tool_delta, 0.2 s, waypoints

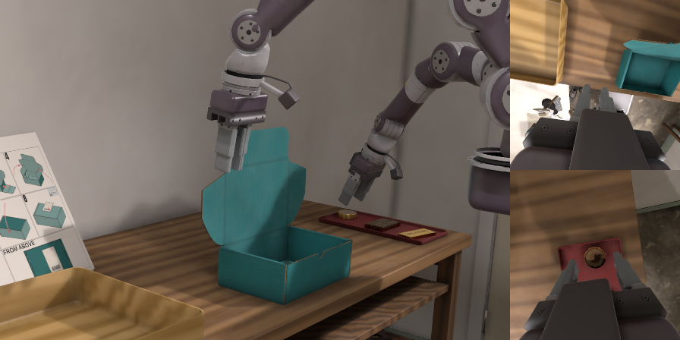R 281 440 2033, -33 91 25, 61 0 80, 68. L -32 232 1293, -12 99 10, 61 -1 80, 20. Base. Camera 503, 1 18 98, 100 -5 0

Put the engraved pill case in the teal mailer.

R499499504501500498500 L500500500 B500500500
